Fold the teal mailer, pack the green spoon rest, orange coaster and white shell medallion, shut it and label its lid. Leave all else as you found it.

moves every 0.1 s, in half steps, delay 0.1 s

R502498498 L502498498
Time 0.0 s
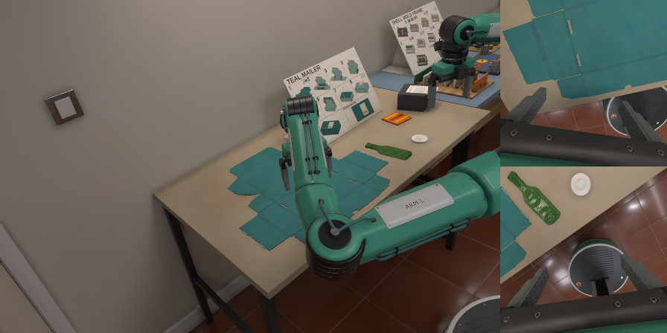C532 R632641520500600500597500525110e724600533 L515656462500600500597500526110e517631374

B501503503
B503511509
B506523518
B509534528
B512544536
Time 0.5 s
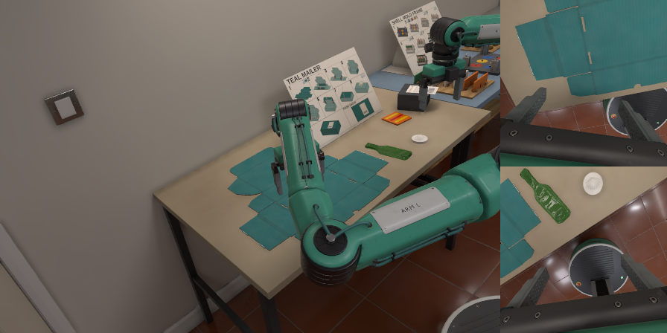C532 R622641519500600499596500529110e715600534 L506656456499600500596501529110e513631369

B514551542
B515557547
B515562551
B516564552
B516564552
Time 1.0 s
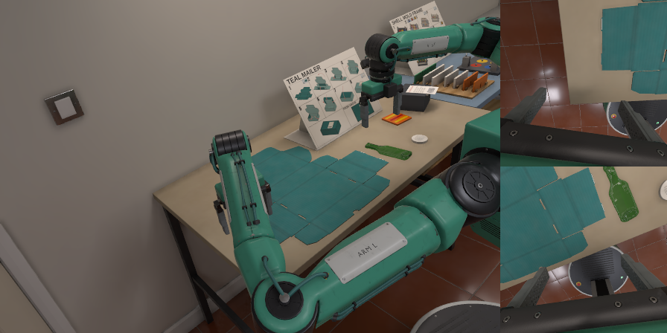C532 R572641506500600499589500545110e664600537 L468656425500600500589500545110e492631342

B515560550
B514556546
B513549541
B510540534
B508530526
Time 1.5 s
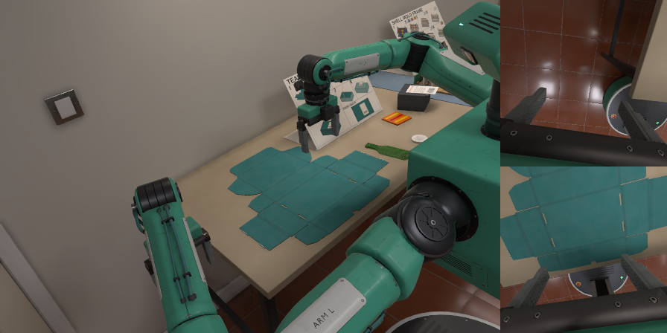C532 R525641484501600500580500560110e609600531 L437657387500600500580500560110e474631308

B505519516
B503509507
hold
hold
hold
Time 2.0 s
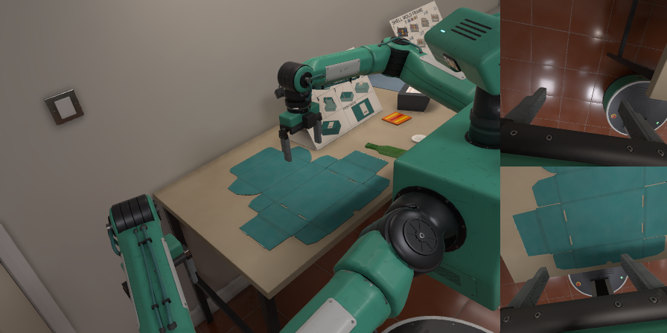C532 R515641479500600500578500563110e593600527 L431656377500600500578500563110e469631298

hold
hold
hold
hold
R502498498
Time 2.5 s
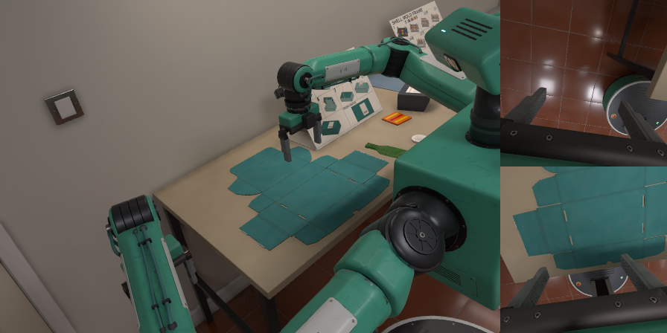C532 R515641478501600500578500563110e593600527 L431656377500600500578500563110e470631298

R501500494498502502500
R500500486494504503500
R499500478488506503500e502504502
R498500470481508504500e502504502
R494500461475512505500e504508504
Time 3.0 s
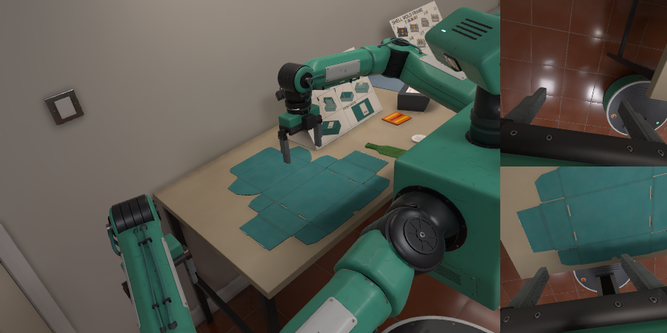C532 R514641475499600493580505560110e593600527 L431656377500600500578500563110e470631298

R494498451471514507500e504510504
R492494445465518506500e504510504
R489488436459522505500e505514507
R488480430453526503500e503516506
R486470426449530502500e507518509
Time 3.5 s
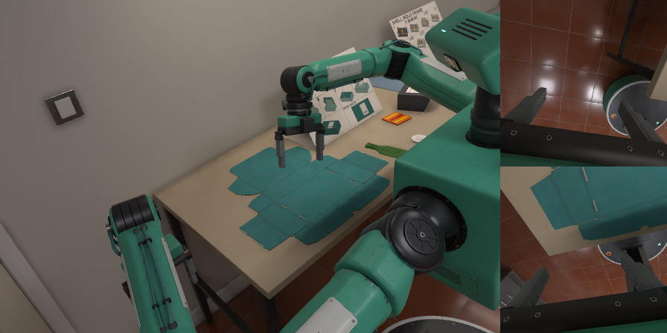C532 R511640460490593464588525541110e594602529 L431656377500600500578500563110e470631298

R485460426444534499500e509520509
R482448429438536495500e509522509
R479436435433540490500e511526511
R476426443427542485500e511526511
R473418457424544479500e513526512
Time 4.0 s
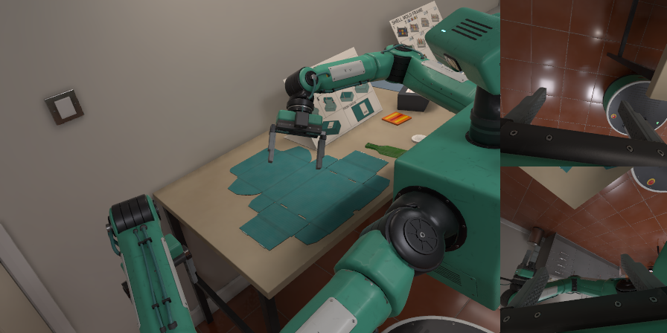C532 R505627442475562426595529492110e597607531 L431656377500600500578500563110e470631298

R465410474420548475500e511526509
R459406491415548470500e511528509
R456410513412548464500e511530509
R451418537410550459500e517532512
R449430558408550457500e515530510
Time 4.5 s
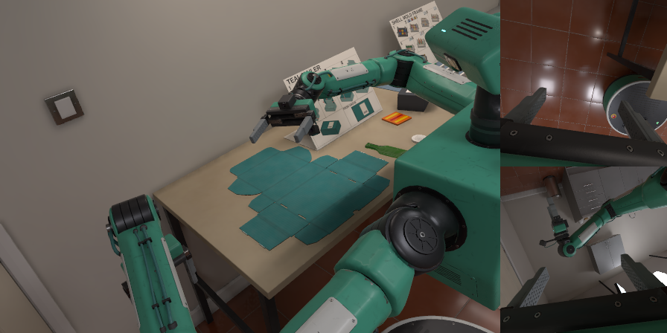C532 R494604439448510415582477447110e601612534 L431656377500600500578500563110e470631298

R451442575407548455500
R462454586407546453500
R473476593409544451500
R480502598410544447500e527514511
R491532598414544444500e527518511
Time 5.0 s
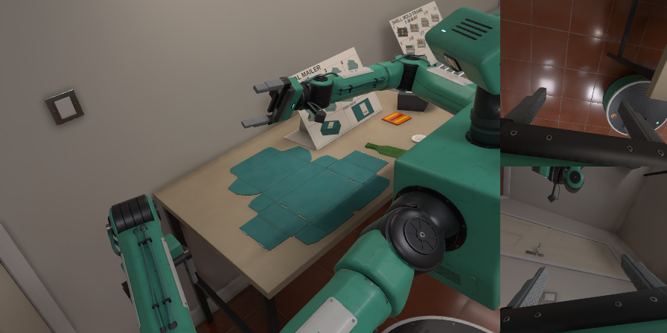C532 R483593461414483452534410472110e607617537 L431656377500600500578500563110e470631298

R501560593418544440500e523518509
R516584584425544439500e525516509
R532602572431542438500e525510507
R550614558437540436500e527506507
R565620544441540433500e525506507
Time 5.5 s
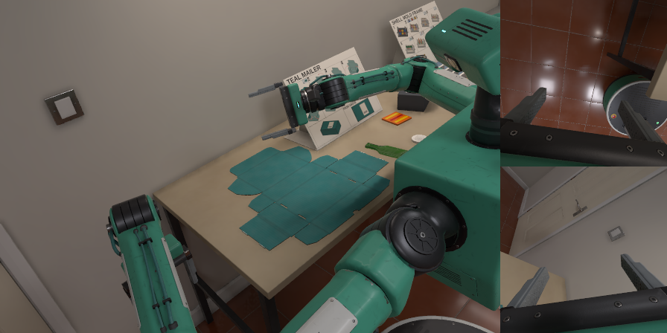C532 R486614483402518492481410539110e614621539 L431657377500600500578500563110e470631298

R581616528449538434500e520506504 Le500492498
R597612515457536435500e520508504 Le500496498
R606602506465534436500e518506504 Le498496502
R613590499471530436500e518504504 Le498496502
R618578494475526439500e516506504
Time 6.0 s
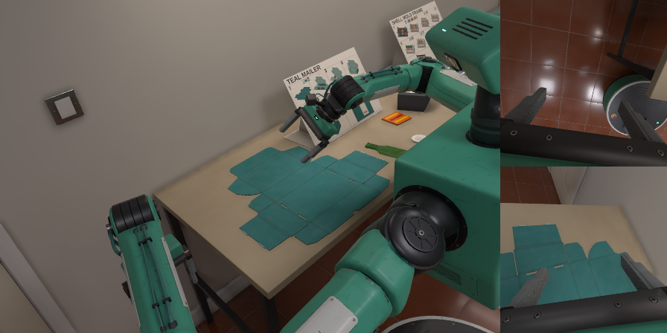C532 R510644489429570504460455580110e621624541 L431656377500600500578500563110e470631298

R618562492480524443500e516506502 Le497504506
R614550489486520446500e514504502 Le498506502
R606538490490516450500e510502503
R598526491493514457500e512502503
R588518492494510463500e510504501
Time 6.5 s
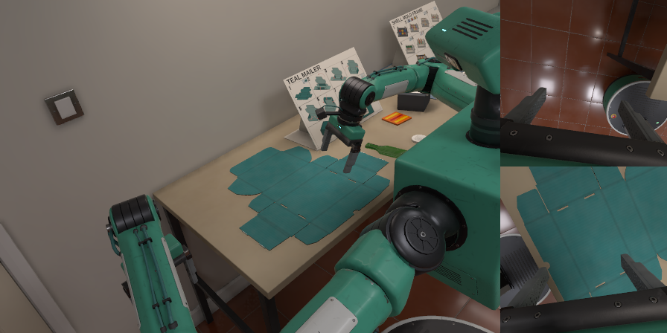C532 R540659487472596501463488592110e626625542 L431656377500600500578500563110e470631298

R577510495496508467500e508506501
R563506495497506471500e502500500
R549504498501504478500e500502500
R534500498500502486500
R522498499499502492500
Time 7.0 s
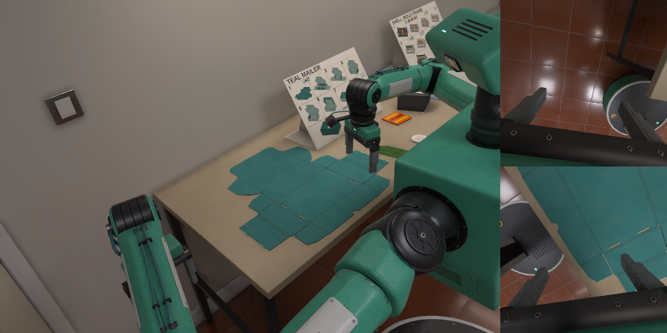C532 R557661486497600500467499594110e629626542 L431656377500600500578500563110e470632298

R512500499
R504500500500500498500
hold
hold
hold
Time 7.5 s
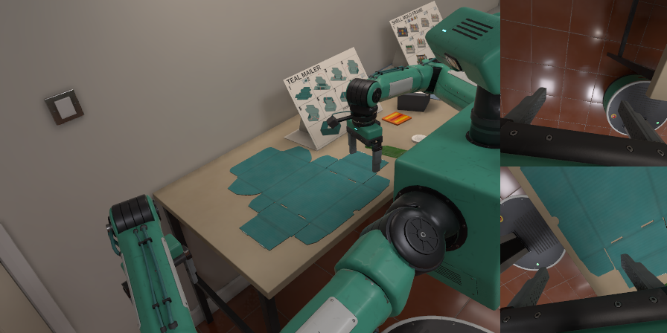C532 R559662485500600500468500595110e629626543 L431656377500600500578500563110e470631298

hold
R504498498
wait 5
L504500500
hold
L506502501502500498500
L506502501
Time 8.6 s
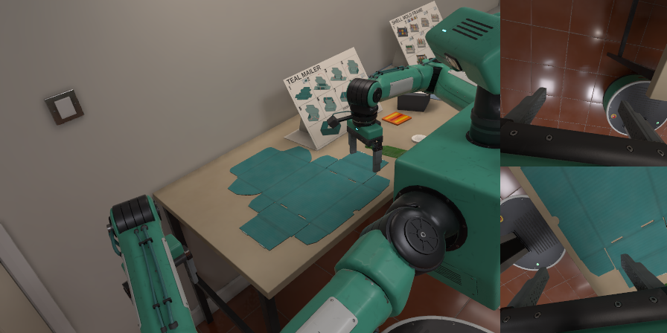C532 R559661485500600500468500595110e629626543 L431657377500600500578500563110e470631298

L508504501502500498500e500508502
L510504503502500498500e500514502
L510504503502500498500e500510502
L509506505502500496500e500508500
L511508505504502496500e500512502
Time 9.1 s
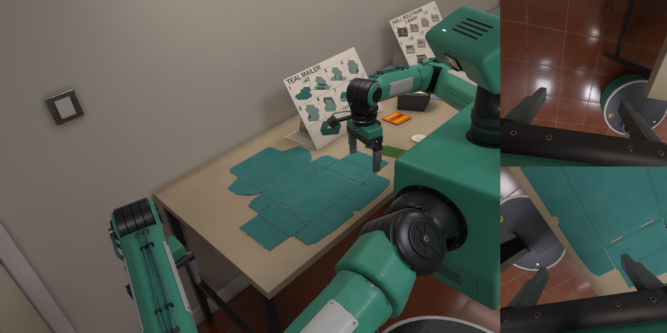C532 R559661485500600500468500595110e629626543 L432658378502600502578497563110e470634298

L511508507504502496500e500514502
L513510510504502496500e500512502
L515510512504502496500e497518508
L516510514504502496500e497520508
L516510516505502495500e497520506
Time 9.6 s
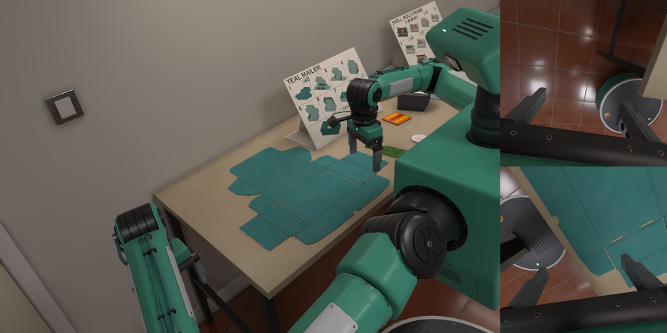C532 R559661485500600500468500595110e629626543 L435661380505600506579492561110e470638298

L518512518507504495500e495516511
L520510522507504495500e495520511
L521510527507504495500e492520515
L523510529507506495500e492520515
L525510531507508495500e490520519
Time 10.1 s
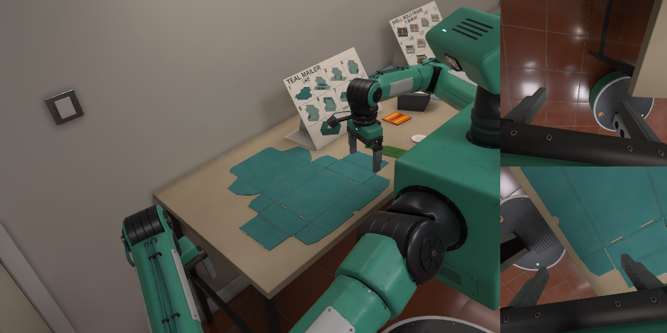C532 R559661485500600500468500595110e629626543 L439665386511599511580485558110e469644301

L524508533507508495500e490520519
L526506537507508495500e487520525
L528504539507510495500e485518528
L529504542506512497500e485518528
L529502542506512497500e484516530
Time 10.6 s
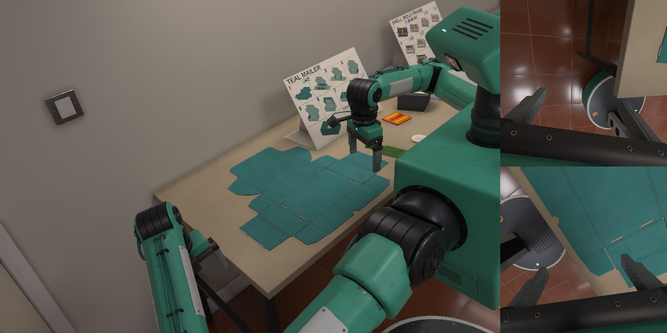C532 R559661485500600500468500595110e629626543 L445668396517597515583478551110e466650307

L531498544506512497500e482516534
L533496546504512496500e479514538
L535496546504514498500e479510540
L537494547504516498500e479508540
R504498498 L537492545504516500500e479506542
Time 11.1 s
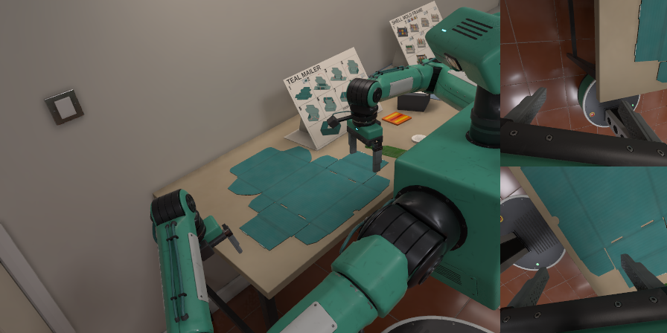C532 R559661485500600500468500595110e629626543 L453668408521596517588474539110e461653316

L535490544504516502500e479502542
L535490542504516502500e479496544
L536488540502516502500e479494544
L536486538502516504500e479490546
L536486536502516504500e479484542
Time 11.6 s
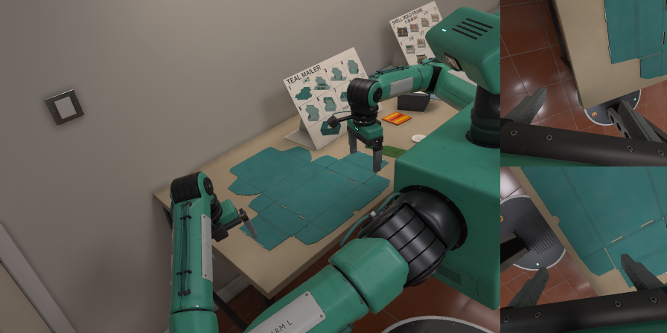C532 R559661485500600500468500595110e629626543 L462666420522596516593474525110e455653327

L534486532500516504500e479480542
R502498500 L531486528499516506500e481478540
L531486526499516508500e483476540
L529484524499514508500e484472536
L528484519497512508500e484472532
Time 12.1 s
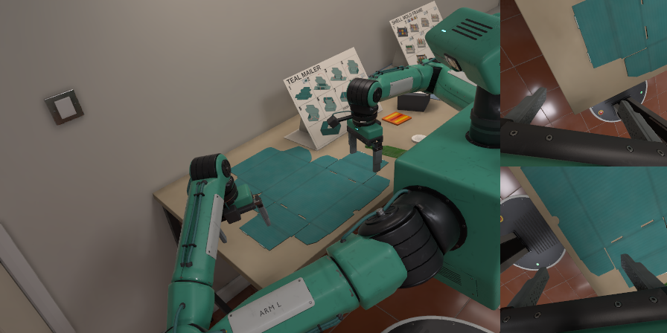C532 R559661485500600500468500595110e629626543 L471663428519597512597480511110e450647338

L524486517497512508500e488474537
L522486515497512508500e488470531
L521488512497512508500e491468529
L519488510497510508500e491470525
L517488508497508508500e493470525
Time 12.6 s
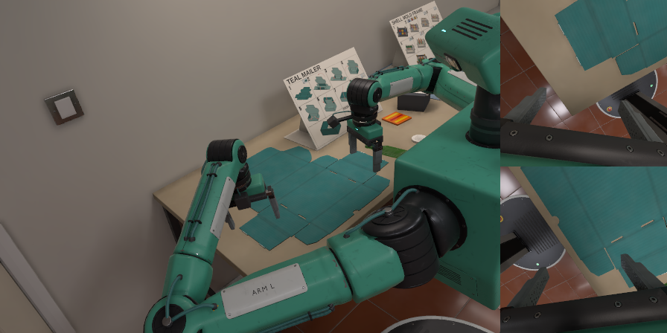C532 R559661485500600500468500595110e629626543 L477660433513599507599487500110e447639346

L513490506497508508500e494472519
L511490505497506508500e495474522
L510490503497506508500e496476518
L510490503497506508500e496476516
L508492501497504506500e498474514
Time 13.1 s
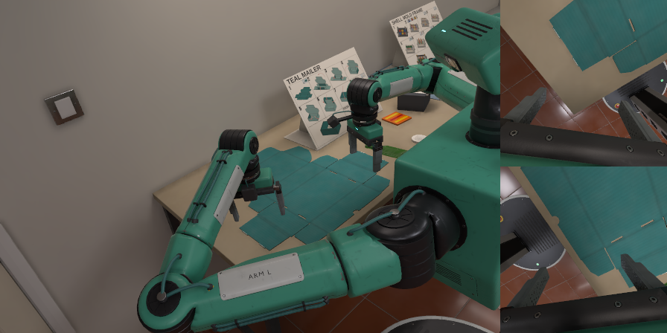C532 R559661485500600500468500595110e629626543 L480657435506600503600494493110e445631351

L508494501497504506500e497478508
L506494501e499486510
L504494500498502504500e497486508
L502496498498502504500e499490508
L504496498e501492506
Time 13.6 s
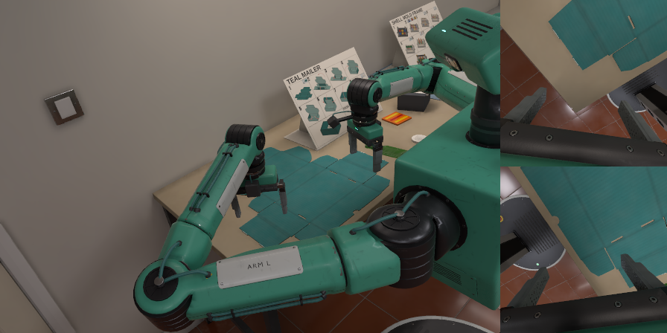C532 R559661485500600500468500595110e629626543 L481656435501600500600499490110e445626353

hold
L502496500
hold
hold
hold
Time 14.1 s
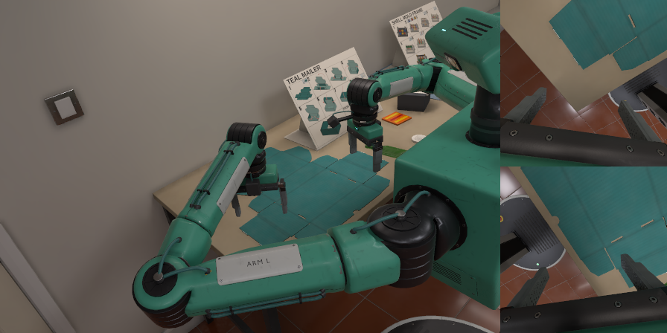C532 R559661485500600500468500595110e629626543 L481656435500600500599500489110e445624353

hold
hold
L504498498
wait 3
R489536487504482502500e486494498 L525514543511514495500
R477574473506466503482 L548532588519526490483
R473590469506460503500e461534493 L556540607521532488500
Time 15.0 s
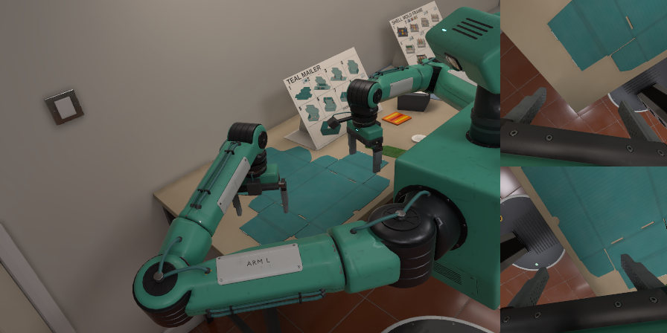C532 R558664484500600501463499593110e628625542 L483657438502600503599499486110e444625356

R475590471504462504473e463544490 L556540607523532489476
R483588476504470504500 L558538605526532487500
R489586487502482502495 L558538605526532487483
R496564496 L558538607526532487500
R500540498 L558540607526532487482e519544575
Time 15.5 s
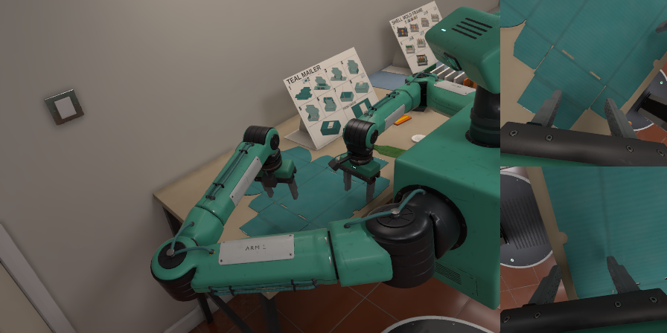C532 R552689478497600504438495578069e620637540 L497668467517596521590494457058e445635377

R502516498 L556540605523532489500e522542573
R502508498 L556538605525532489483e529548576
L556540607526532487500e534554572
L552540603524530487485e538552571
L541544577519524490500e534548552
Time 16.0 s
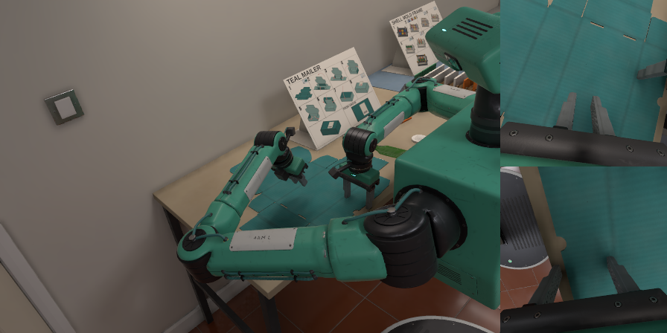C532 R552693478497600503437496578069e621640540 L512679496536588533572496431023e452647397

L526548549513516493494e525540529
L514550522
L505544505
L500526498502500500500
hold
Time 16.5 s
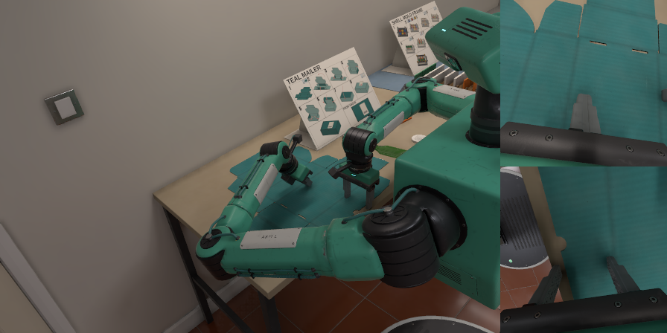C532 R552693478497600503437496578069e621640540 L518691508545582535562499422000e458657404

hold
R493504507 L500516500
R488502513
R486500516
R488498515
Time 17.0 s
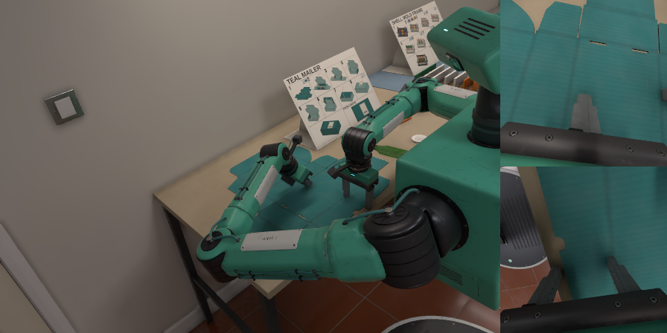C532 R551693479498600503437496577070e621640540 L518691508545581536562501422000e458657404

R493492509
R493484507
R493472507 L502518496
R491466509
R490464513
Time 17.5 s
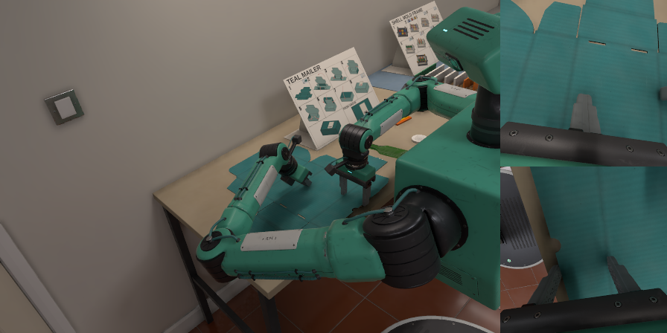C532 R550691480498600503437496578070e620638540 L518691509545581537563501422000e458657403

R488466515
R486470515
R489478511 L505518495
R503500494
R519522476502500502500
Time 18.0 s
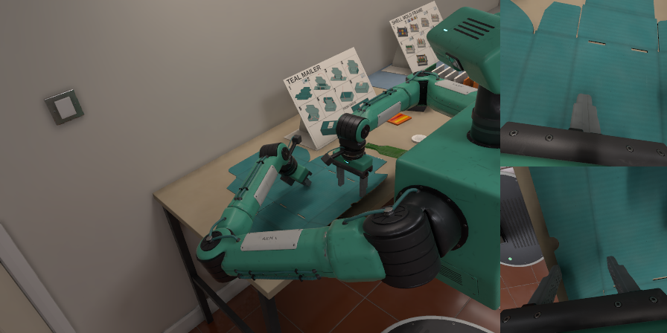C532 R548684483497600503437496578069e620634541 L518691509545581537563501422000e458657403

R521538476
R512542487
R498522504e500506498
R488492517
R486470518
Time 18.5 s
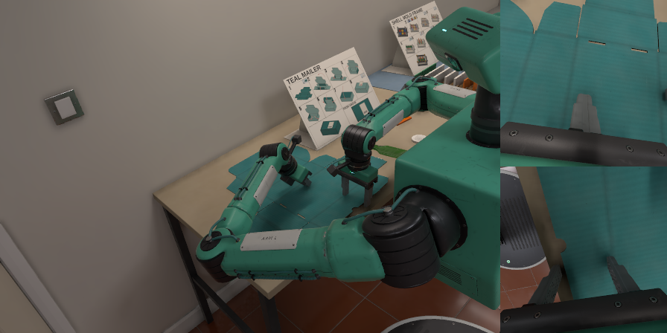C532 R551691479496600504437495578069e620638540 L518691509545581537563501422000e457657403

R486462518
R481460524495500507500
R481460524490500513500
R481464526488498517500
R479470528486498518490
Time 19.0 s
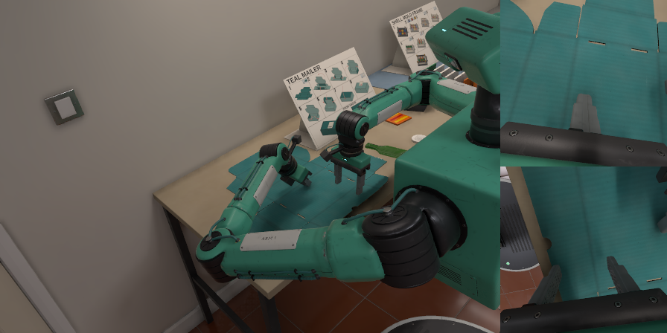C532 R546682485492600500437495578069e624634541 L518691509545581537563501422000e458657403

R474480531486498518500
R474490533486498518478
R474502531486500516500
R474510529488500515487
R474522529
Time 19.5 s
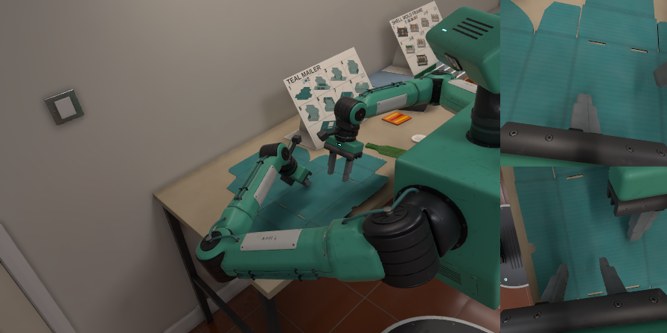C532 R539678494476596487437495578047e634637542 L518691509545581537563501422000e458657403

R476528529
R479532524
R486530516
R493520507
R500504500
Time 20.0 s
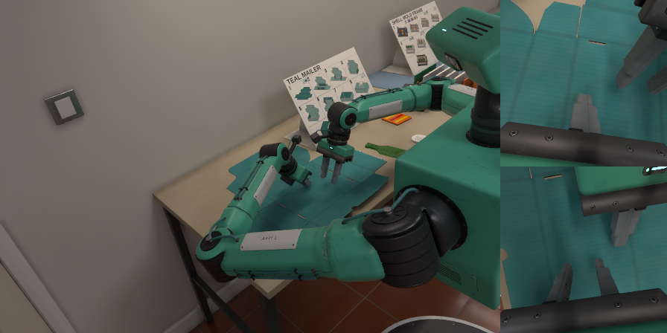C532 R533686501473595484437495578034e635642542 L518691509545581537563501422000e458657403

R512476485e502486502
R521452474e505472505
R528446467502500496500
R535450462505500493511
R553452460505500495500
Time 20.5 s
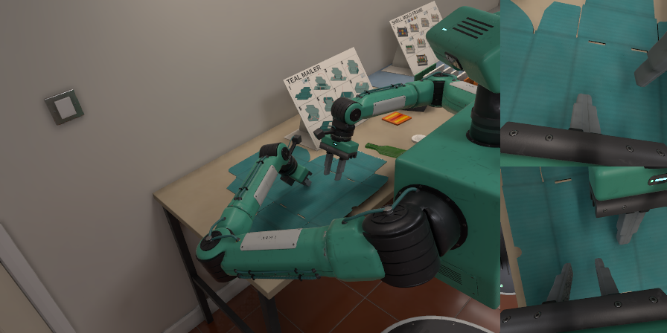C532 R537679496473595485437495578034e635638542 L518691509545581537563501422000e458657403

R573452460
R591468466500500496500
R600488471499500494510
R602502476499500492500
R603510480499500490512e581492493
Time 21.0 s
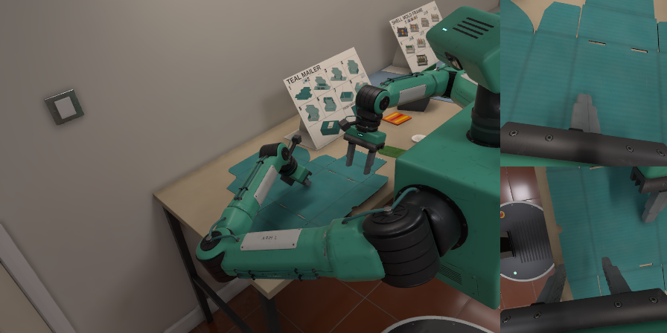C532 R557669487477597488437495578055e646633543 L518691509545581537563501422000e458657403

R598522491499500492500
R592536505499500494507
R578554523499500494500
R560564535
R535542524
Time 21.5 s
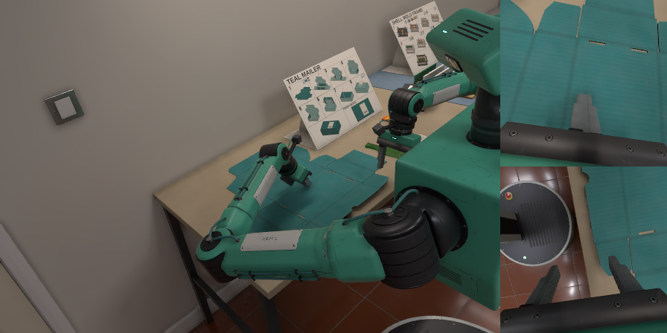C532 R582677487483598487437499578074e672634538 L518691509544582537563501422000e457658403

R513514508
hold
hold
hold
hold
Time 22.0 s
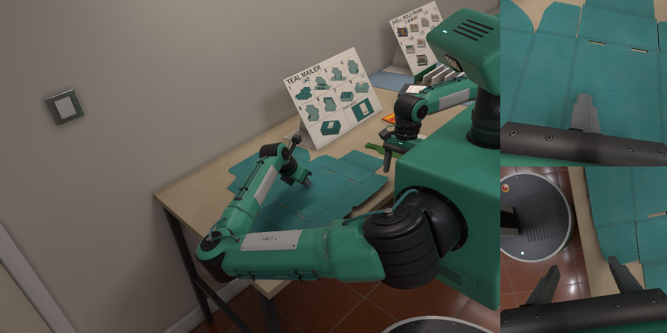C532 R586683490484598487437500578074e679636535 L518691509545582537563501422000e457658404

R498500500
R496500500
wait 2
R500498498
hold
R479498510
R438498531504500498500
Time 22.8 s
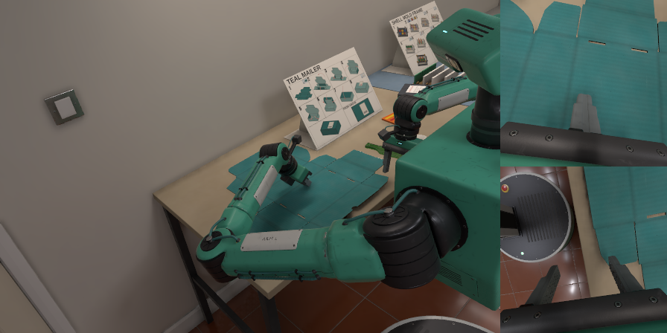C532 R586683490484598487437500578074e679636535 L518691509545582537563501422000e457658403

R407502519509500493500
R394508474516500488500e326508538
R393510437520500486497e296502524
R396512425520500486500e294502502
R419524438515500490500e340508487
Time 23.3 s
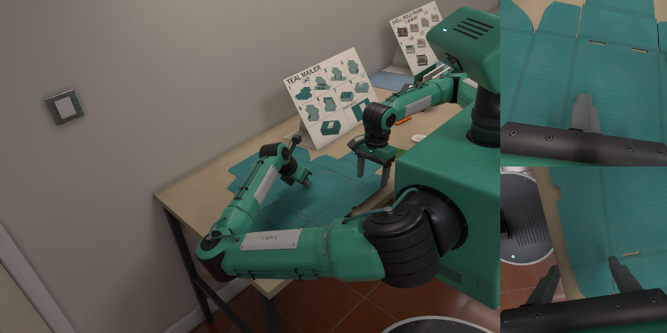C532 R563685488491600497437497578072e643638542 L518691509545582537563501422000e458657403

R456540465509500495500
R483540492
R489524509
R488502515
R490486513
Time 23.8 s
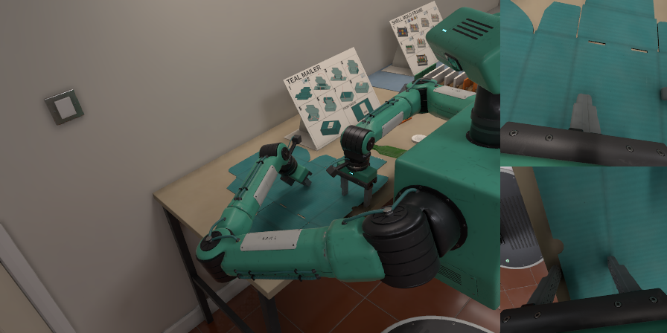C532 R550693480497600504437495577071e621641540 L518691509545581537563501422000e458657403

R490474513502500502497
R486464518502500502500
R481458524500500504500
R476458529495500511500
R474462535490500517500
